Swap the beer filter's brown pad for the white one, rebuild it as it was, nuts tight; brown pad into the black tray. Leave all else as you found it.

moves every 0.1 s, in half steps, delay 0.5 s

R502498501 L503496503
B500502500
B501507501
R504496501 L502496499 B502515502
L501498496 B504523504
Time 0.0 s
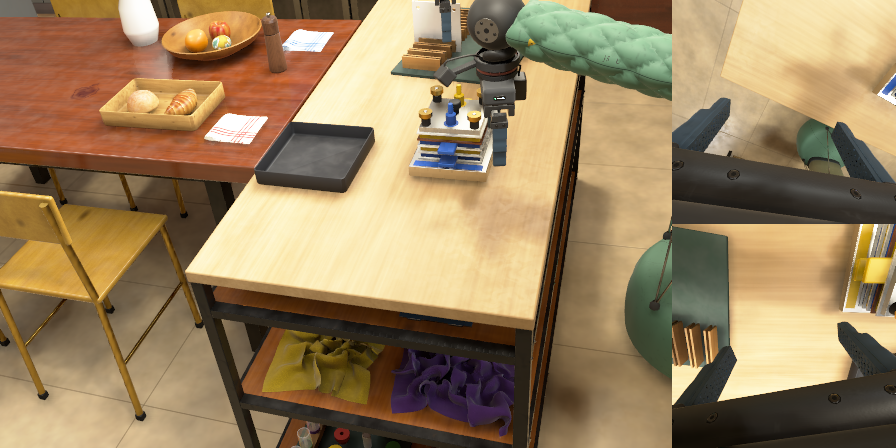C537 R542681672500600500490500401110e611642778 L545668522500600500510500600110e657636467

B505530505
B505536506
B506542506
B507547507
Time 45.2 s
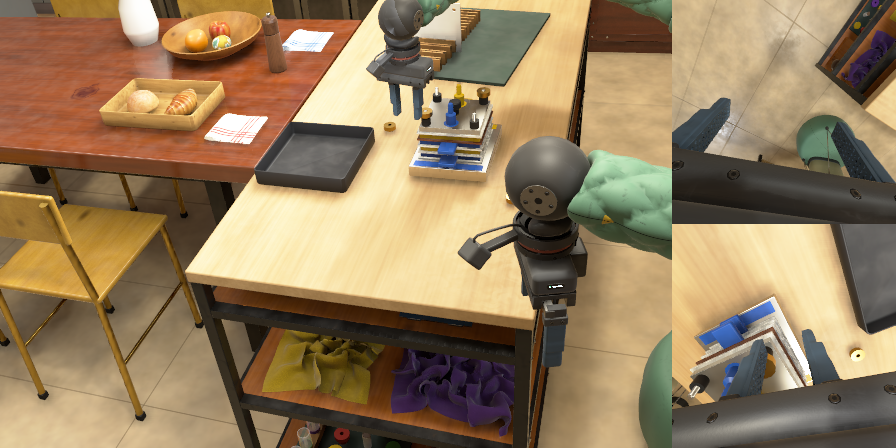C537 R515696603500600500417500556040e597642702 L540668417500600500500500600110e657637372

R497498538500508500500
R483498536500510500500
R469498529501512502500
R463498509501512502500
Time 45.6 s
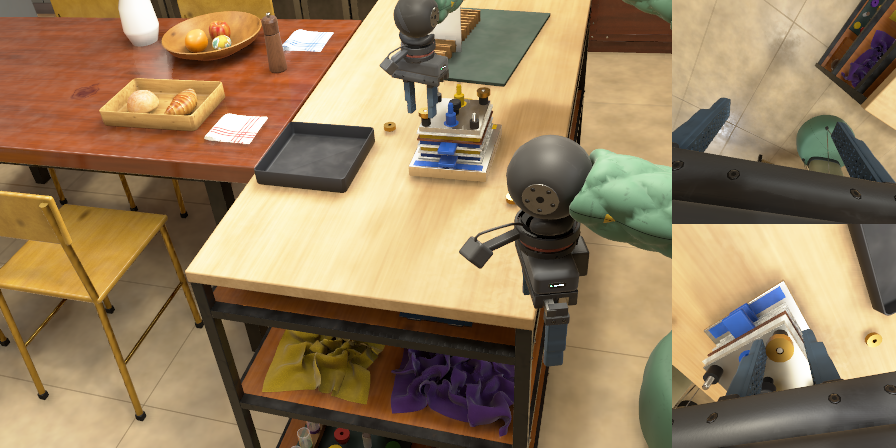C537 R522696607500600500421500562041e602642707 L540668417500600500500500600110e657636372

R466498491501510502500
R471500473501510502500
R480500467499510503500
R490500467499510503500
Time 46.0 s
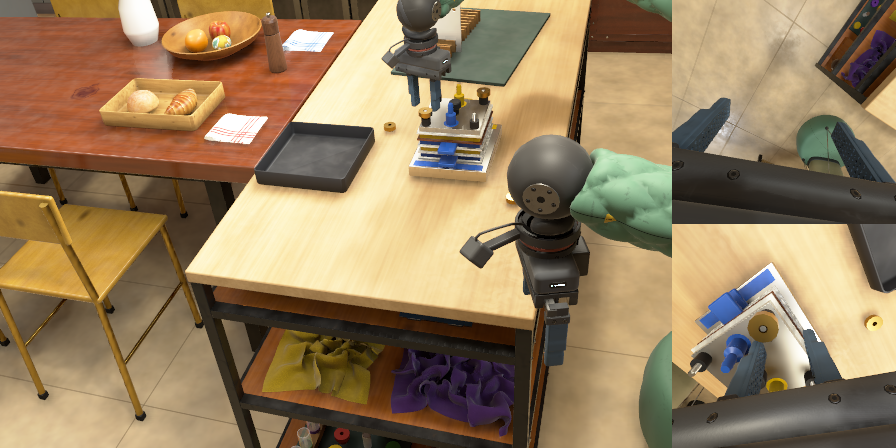C537 R523696613501600499424501565040e604643710 L540668417500600500500500600110e656637372

R505500465498510501500e477494473
R521500467498510501500
R536500476500510500500
R543500493500510500500
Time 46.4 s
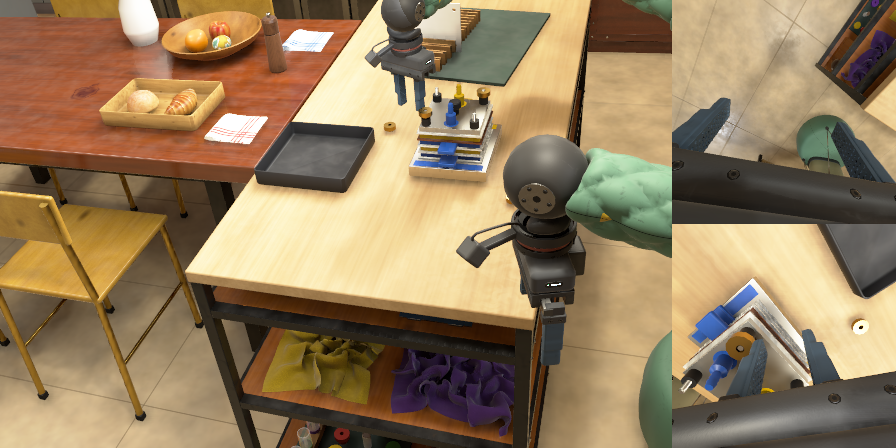C537 R514696613501600500430500571038e600642705 L540668417500600500500500600110e657637372

R543500510499508498500
R539500525499508498500
R532500530499508498500
R521500530502510499500
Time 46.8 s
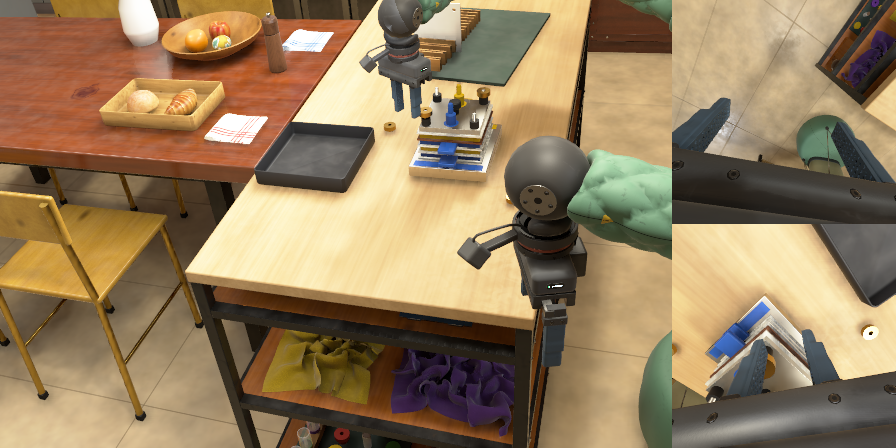C537 R515696606499600500435500576040e598640702 L540668416500600500500500600110e657637372

R508500538502510499500
R490500539502510499500
R476500536501510502500
R467500519501510502500
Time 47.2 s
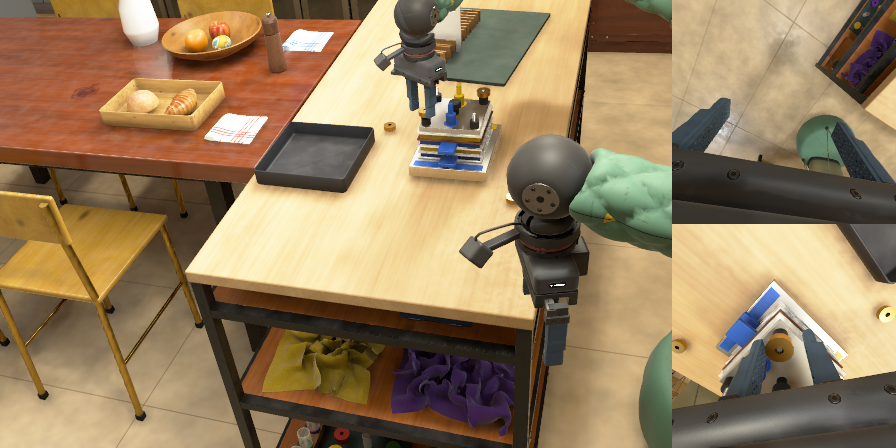C537 R523696607500600499441500581041e603641708 L540668417500600500500500600110e657636372

R464500502501512502500e476496475
R465500484501512502500e471494469
R469500474501510502500e471496469
R481498471501510502500
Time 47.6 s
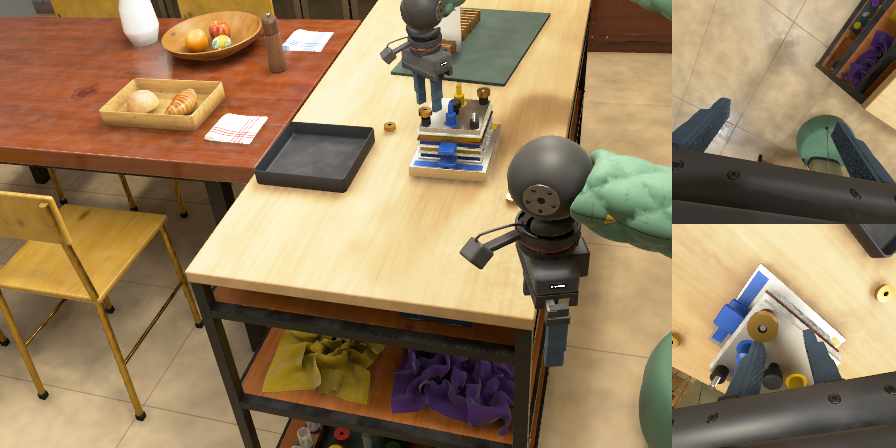C537 R524696614501600500446501584040e606642711 L540668417500600500500500600110e656636372

R496498465499510503500
R513500464498510501500
R527500471498510501500
R538498482500508500500
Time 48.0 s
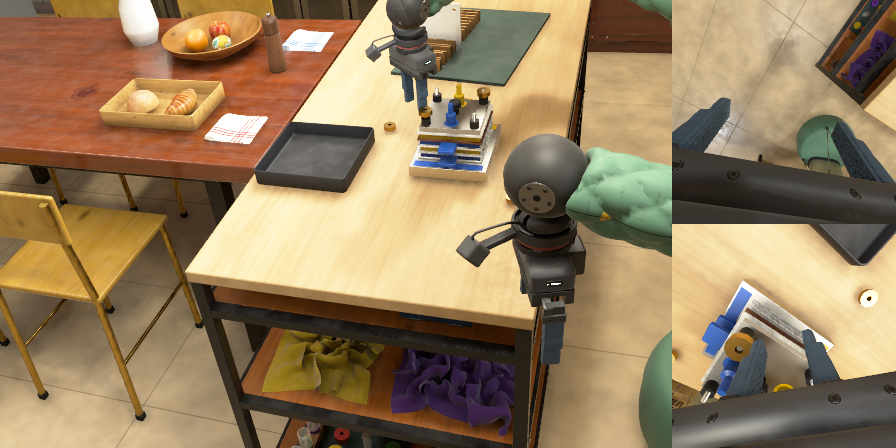C537 R517696615501600500452500588038e602641707 L540668417500600500500500600110e657637372

R545498498499508498500
R535498507499508498500
R519498498500508500500
R509500490502506499500
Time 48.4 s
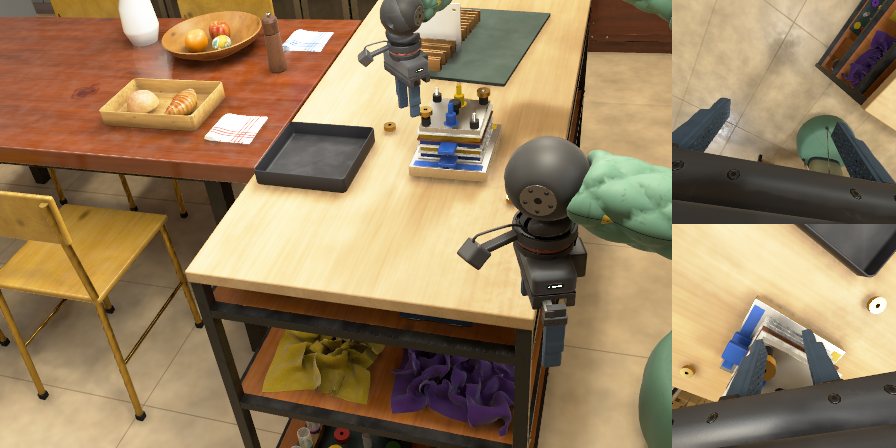C537 R514696609500600500458500591039e599640704 L540668417500600500500500600110e657637372

hold
R502498499500502500500
R503496503
hold
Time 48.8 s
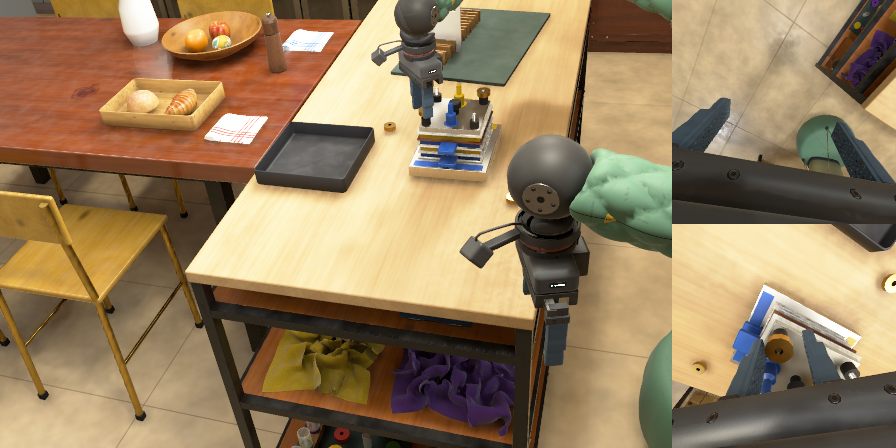C537 R522696607500600499465500594040e602640706 L540667417500600500500500600110e657636372

R503496503500500500460
R501498502
hold
hold
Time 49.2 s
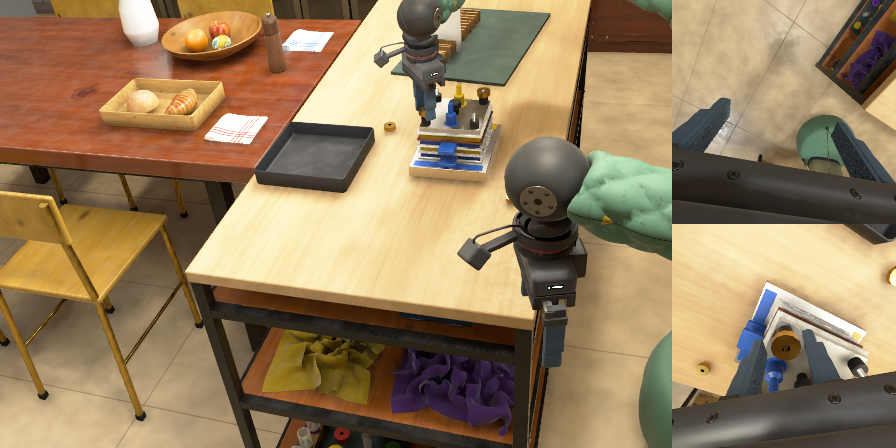C537 R523697605500600500468500595040e601639705 L540668417500600500500500600110e657637372

R503498501
hold
R503498501500474500500
R503496501500430500500e489514494
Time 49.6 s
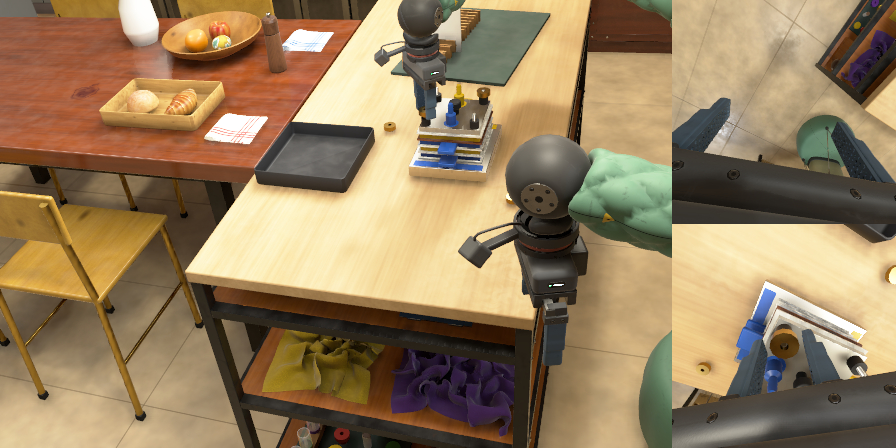C537 R523696605500600500468500595029e601639705 L540668417500600500500500600110e657637372

R503496501500400500500
R503496501498388501500e486520493
R503496501497384499500
R503494501499386498500
R502496499500412500500e488516492
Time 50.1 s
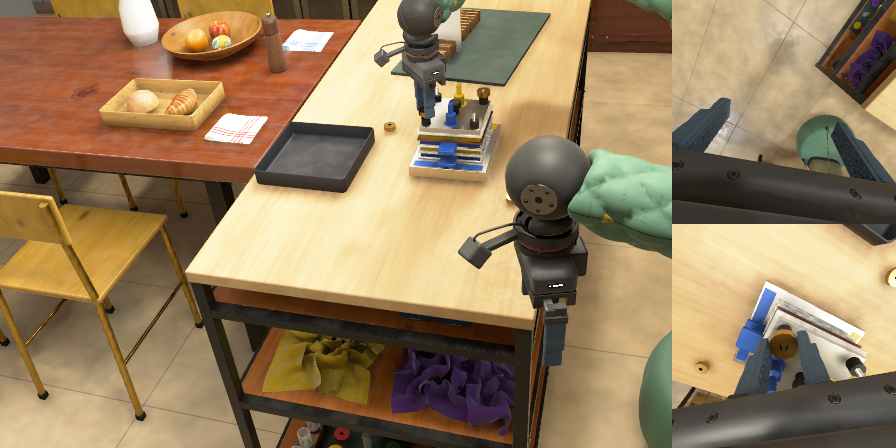C537 R523696605500600501455500589029e601640705 L540668417500600500500500600110e657637372

R502496499500456500500
hold
hold
hold
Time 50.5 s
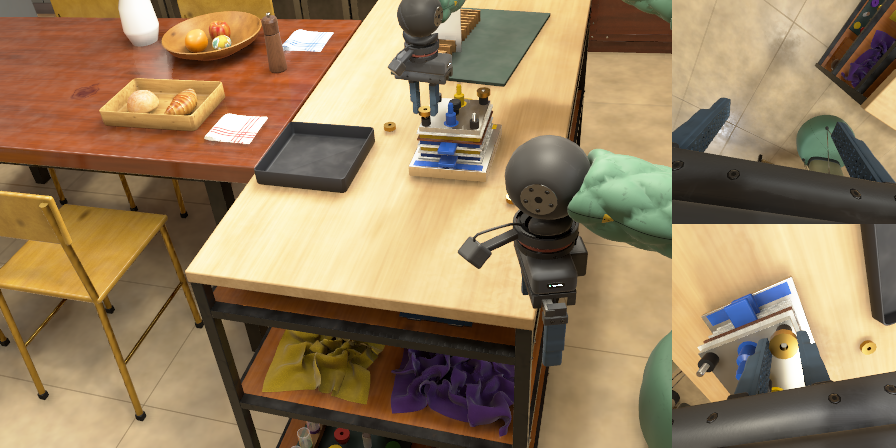C537 R523696606500600500404500528029e600644706 L540668417500600500500500600110e657636372

R503492501
R503482501
R502464506498508501500
R502454514498516501500
